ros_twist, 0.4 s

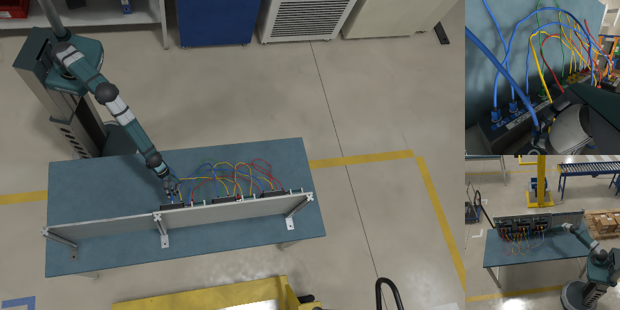R 660 -459 1080, 9 -80 -59, 82 40 -41, 0, tips 12 37 124, 16 58 125, 7 45 63. Base. Camera 863 -882 2802, 3 38 -92, 98 19 11

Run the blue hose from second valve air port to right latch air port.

twist: {linear: {x: 0.000, y: 0.000, z: 0.000}, angular: {x: 0.00, y: 0.00, z: 0.00}}
gripper: {position: 0.000}
thumb: {thumb_x: 0.004, thumb_y: 0.000, thumb_z: 0.000}
index: {index_x: 0.002, index_y: 0.002, index_z: 0.003}
middle: {middle_x: 0.000, middle_y: 0.000, middle_z: 0.000}
cmd_vel: {linear: {x: 0.000, y: 0.000}, angular: {z: 0.000}}
